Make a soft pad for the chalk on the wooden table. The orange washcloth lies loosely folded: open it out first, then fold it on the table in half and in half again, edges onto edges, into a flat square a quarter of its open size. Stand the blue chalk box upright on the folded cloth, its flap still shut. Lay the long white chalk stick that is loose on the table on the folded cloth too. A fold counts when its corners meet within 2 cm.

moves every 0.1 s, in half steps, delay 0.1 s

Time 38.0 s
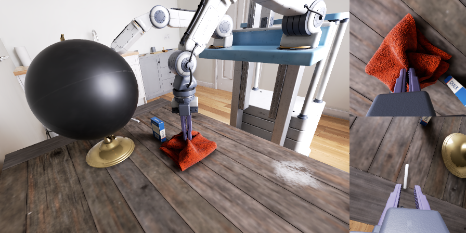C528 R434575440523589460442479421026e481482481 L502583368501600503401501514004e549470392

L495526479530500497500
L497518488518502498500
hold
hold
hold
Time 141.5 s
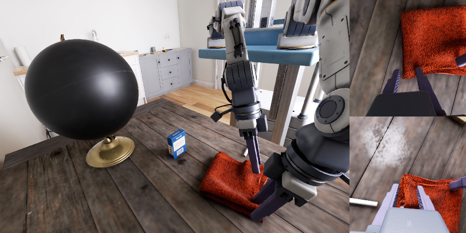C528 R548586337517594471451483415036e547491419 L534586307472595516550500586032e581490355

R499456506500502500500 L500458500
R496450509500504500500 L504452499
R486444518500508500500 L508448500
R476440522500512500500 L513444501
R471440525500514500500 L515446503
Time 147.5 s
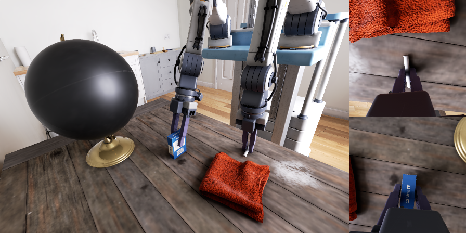C528 R492581364474593475431500573024e529471428 L551592361505600507420500560008e566460376

R500500500500500500497
R500500500
R500500500500500500497
hold
hold
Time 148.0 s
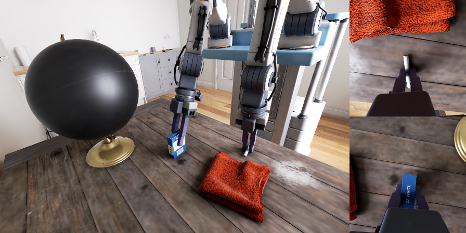C528 R492581364474593475431500573022e529471428 L551592361505600507420500560008e566460376

hold
R502474498 L505472495
R505448495 L509444486
R519428483500496500500 L516420464500498500500
R537430471500492500500 L522420442500494500500
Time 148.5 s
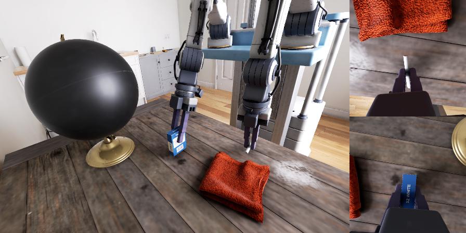C528 R493574363474593475431500572022e531466430 L553584359505600507420500560008e570454377

R555450455500488500500 L525430412498490500500
R571468443500484500500 L529444393498486500500
R582484435500480500500 L524458378498484500500
R589492429500478500500 L517468373498482500500
R592498426500476500500 L506474370496482501500
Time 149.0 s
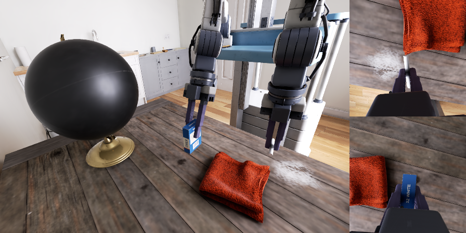C528 R509567350477593472422500563022e539466427 L558572335504600507414500551008e581452370

R594504426500476500500 L496480372496482501500
R587506431500480500500 L491488385496486501500
R573506443500484500500 L489494406498488500500
R545504463500490500500 L491496443
L496498472498496500500
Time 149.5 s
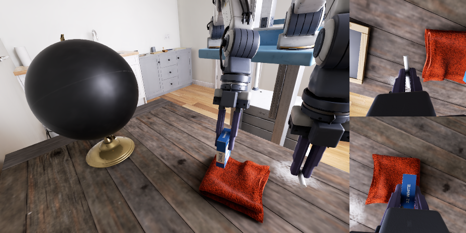C528 R526568336481593470414499551022e548477421 L557569312503600506409500541008e583464362

hold
hold
hold
R487514505498502500500
R475530508498504500500
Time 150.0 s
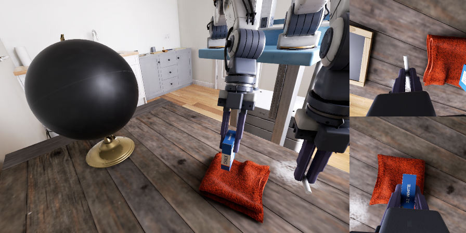C528 R526569336482593469414500551022e548478421 L557569311503600505409500541008e583464361

R475544508
R484544504
R494528501
R498514500
hold
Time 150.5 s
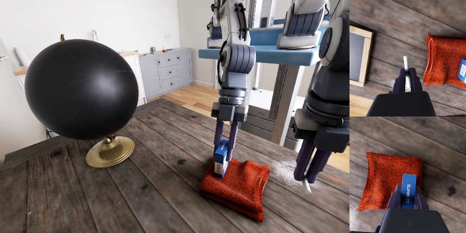C528 R523577337481593469415500552022e546482420 L556569311503600505409500541008e583464362

R500502500500500500528
R500500500
hold
hold
hold
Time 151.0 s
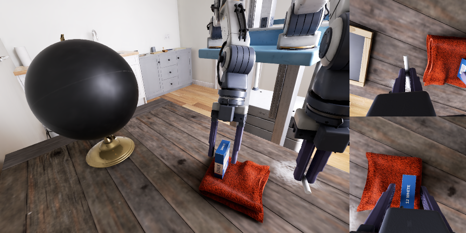C528 R523577337481593469415500552050e546482420 L556569311503600505409500541008e583464361

hold
hold
hold
hold
hold
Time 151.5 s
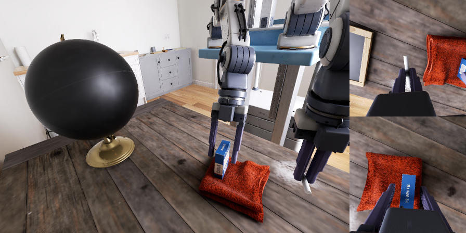C528 R523577337481593469415500552050e546482420 L556569311503600505409500541008e583464361

hold
R503476503500500500504 L496500501
R503452505500500500509 L493500504
R506428507 L489500505
R504422516502502500500 L485500505500500502500
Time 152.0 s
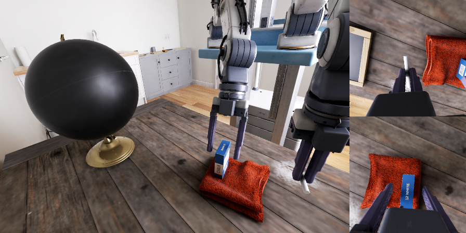C528 R523570337481593469415500552059e546476421 L555569311503600505409500541008e582464362

R488428540503502497500 L472502510503500503500
R470438566505504497500 L455506518503498505500
R449456593509506494500 L440510524506498507500
R440468608511508493500 L434512525506498507500
R436474615511508493500 L432514526508498508500
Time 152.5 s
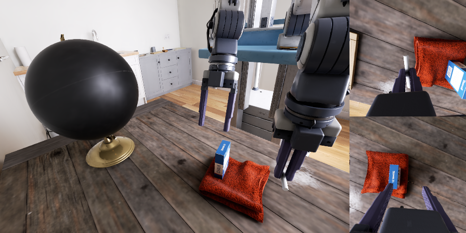C528 R516557352483595474416500555059e542458430 L545571315499600508408496540008e578467363

R438478614511508493500 L432516527508500508500
R438480608511508493500 L435526529506500507500
R442484599511508493500 L439540530503500505500
R453488582509506494500 L451556529
R465492563507504496500 L463562525
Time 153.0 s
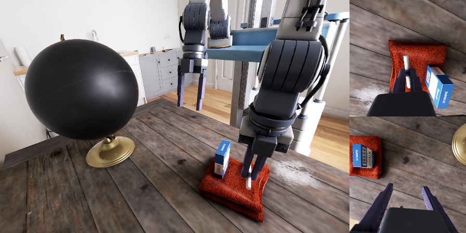C528 R503553376486597481420500560059e535446441 L531578321494599512409490539008e571475364

R479496535 L477556517
R491500516 L488544509
L497526503
L500512500500500500512
L500502500
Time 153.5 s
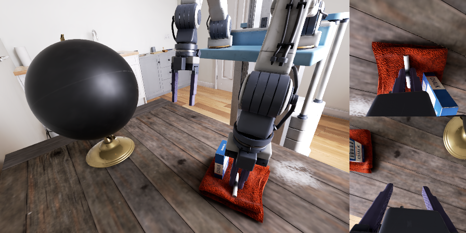C528 R500553380487598483420500560059e533445443 L528587324494599512409490539019e569481364

hold
hold
hold
hold
hold
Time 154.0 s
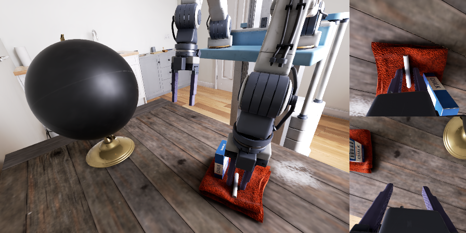C528 R501553380487598483420500560059e533445443 L528587324494599512409490539020e569481364

hold
hold
hold
L503478497
L507456494
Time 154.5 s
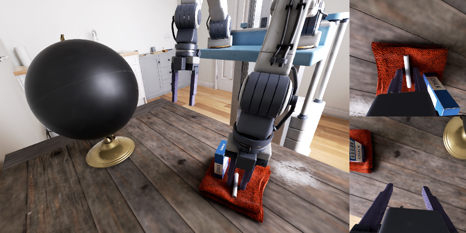C528 R501553380487598483420500560059e533445443 L529586324494599512409490539020e569481364

L520436489496502501500
L536430486494508501504
L565430481486516501500
L589432478480522502504
L604434479474526504500
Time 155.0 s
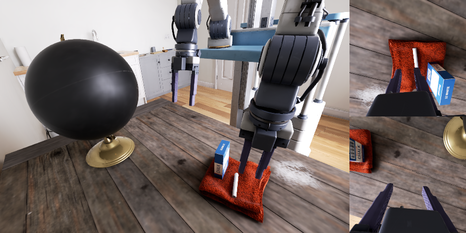C528 R501553380487598483420500560059e533445443 L539571320494600505412492547028e576464366

L606434478474528502500
L594442481478526501500
L578452484482520500500
L549472491488512501500
hold
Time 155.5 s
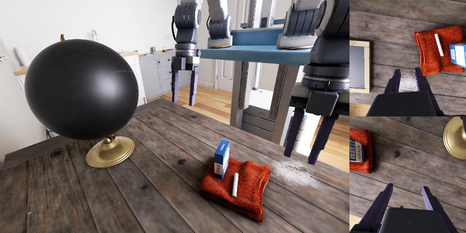C528 R501553380487598483420500560059e533445443 L558559316491599489422500562028e588447371

hold
L500500500
hold
L500504502502500500497
L503526514505496497500
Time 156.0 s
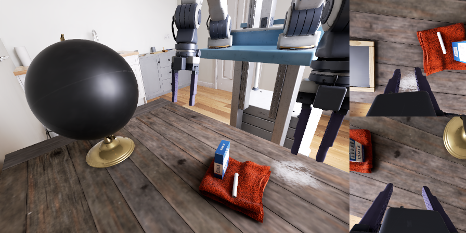C528 R501553380487598483420500560059e533445443 L559559316491599489422500563026e589446371

L507552529509492494497
L510578545512488491500
L512594553514484491497
L511596549512486491500
L506590538510488492497
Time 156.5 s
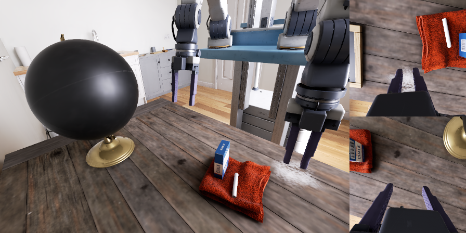C528 R501553380487598483420500560059e533445443 L561576325498600497417500556020e584455367

L501578524
L497566513502496498497
L492548510500500500500
L486530509500500500497
L482514510
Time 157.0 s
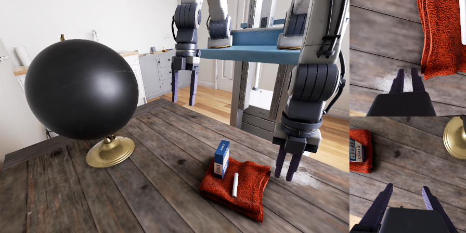C528 R501553380487598483420500560059e533445443 L560590329500600500415500553011e580464363

L480504511
L478500513
L480500513
L488500509
hold
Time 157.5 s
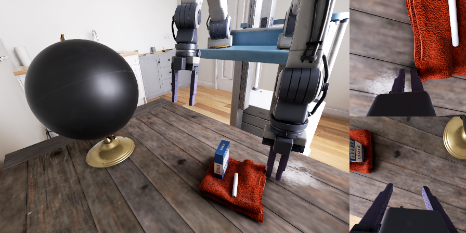C528 R501553380487598483420500560059e533445443 L556590331500600500415500553011e577465365

L505498497
L512496491
L518494488
L520496487
L522496487
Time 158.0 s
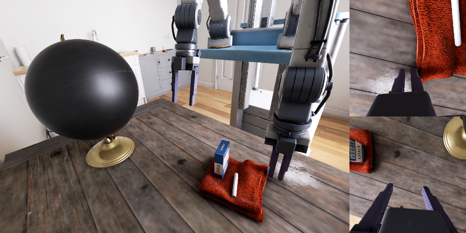C528 R501553380487598483420500560059e533445443 L558590330500600500415500553011e579464364

L520496487
L513496493
hold
L502500500
hold
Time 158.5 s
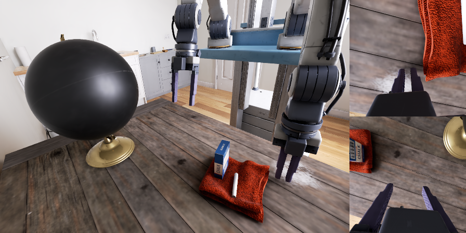C528 R501553380487598483420500560059e533445443 L561589328500600500415500553011e580464363

hold
L504476499
L505450495500500500504
L503424485497504503500
L499412476495506505509
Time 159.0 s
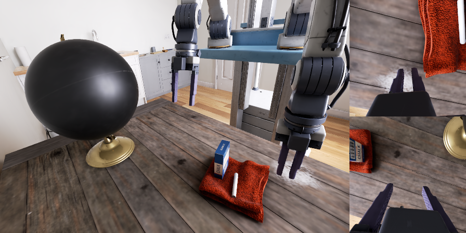C528 R501553380487598483420500560059e533445443 L561582327500600499415500553015e582459365

L493404461490512508500
L489402451488514509506
L487412450486516509500
L488426458488514509500
L492454473
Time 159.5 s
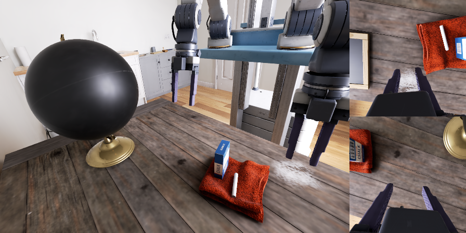C528 R501553380487598483420500560059e533445443 L559562317492599491421500562030e588447370

hold
hold
L500498500
hold
hold
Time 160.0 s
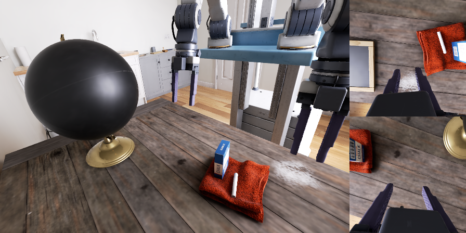C528 R501553380487598483420500560059e533445443 L559559316491599490422500563030e589446371

hold
hold
hold
hold
hold
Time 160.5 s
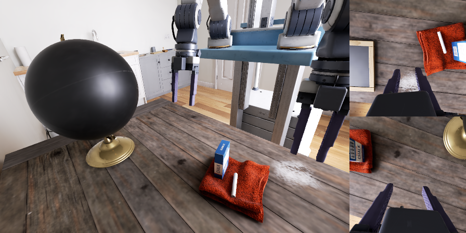C528 R501553380487598483420500560059e533445443 L559559316491599490422500563030e589446371

hold
hold
hold
hold
hold
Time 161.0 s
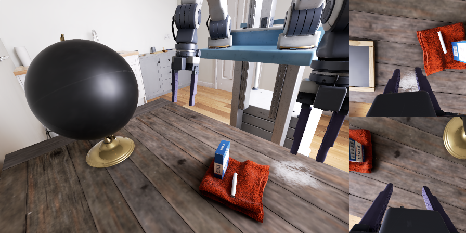C528 R501553380487598483420500560059e533445443 L559559316491599490422500563030e589446371

hold
hold
hold
L500500500
hold
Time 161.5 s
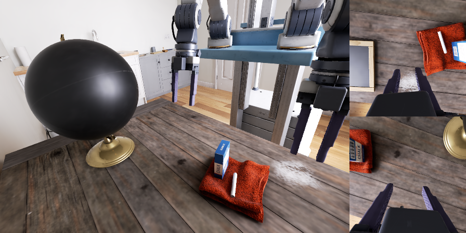C528 R501553380487598483420500560059e533445443 L559559316491599490422500563030e589446371

hold
hold
hold
hold
hold
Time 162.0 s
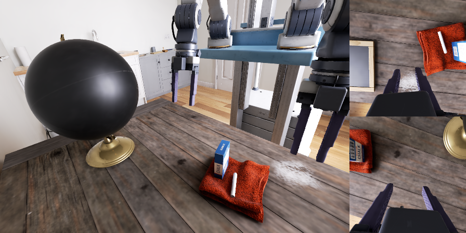C528 R501553380487598483420500560059e533445443 L559559316491599490422500563030e589446371

hold
hold
hold
hold
hold
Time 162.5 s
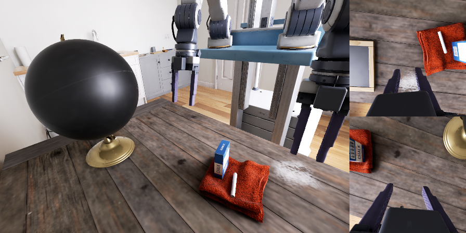C528 R501553380487598483420500560059e533445443 L559559316491599490422500563030e589446371

done
